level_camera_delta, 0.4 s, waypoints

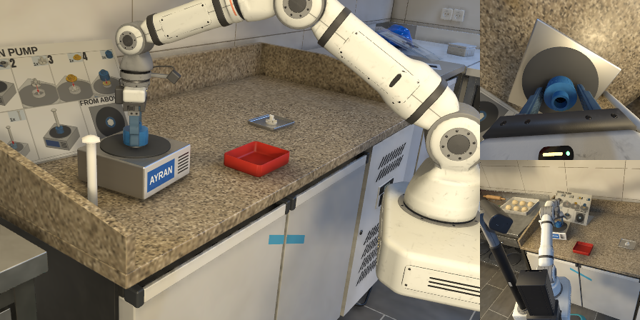R -213 422 1193, 0 100 0, 10 0 -99, 67. Camera 535, 3 36 93, 100 -7 0

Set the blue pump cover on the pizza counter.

R500500500500596500500
